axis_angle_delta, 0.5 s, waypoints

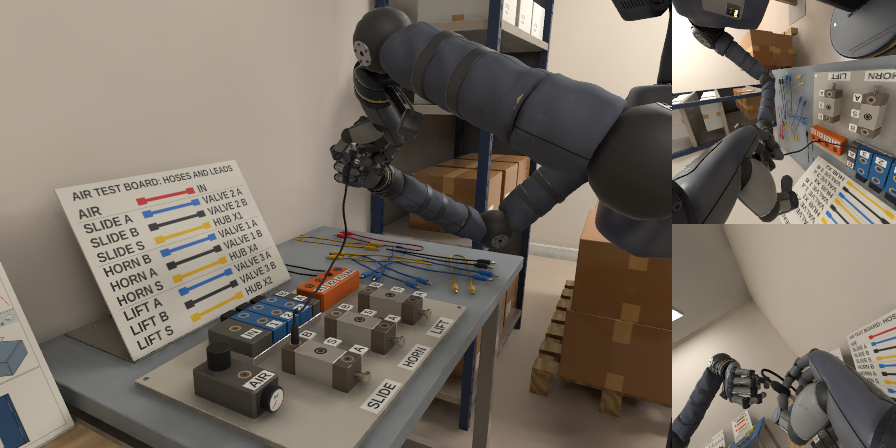R 562 76 1137, -32 94 6, 86 27 44, 0, tips 18 35 106, 19 55 107, 7 45 62, -10 43 56, -22 42 51. L 571 190 1147, 68 -34 -66, 61 75 24, 13, tips 17 -27 107, 17 -67 108, 6 -44 74, -10 -40 66, -21 -39 59. Base. Camera 449 938 1251, 18 -95 -25, -98 -19 0

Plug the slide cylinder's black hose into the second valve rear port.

right position: 0.0 0.0 0.0; gripper: 0.0; thumb: 0.3 1.9 -1.0; index: 0.5 -1.9 -1.5; middle: 0.0 -0.1 0.1; ring: 0.0 0.0 0.0; little: 0.1 -0.1 0.1
left position: -1.9 -4.9 2.1; rotation: 0.20 -0.27 -0.94 33.1; gripper: 1.3; thumb: 0.0 0.0 0.0; index: 0.0 0.0 0.0; middle: 0.0 0.0 0.0; ring: 0.0 0.0 0.0; little: 0.0 0.0 0.0
base: 0.0 0.0 0.0
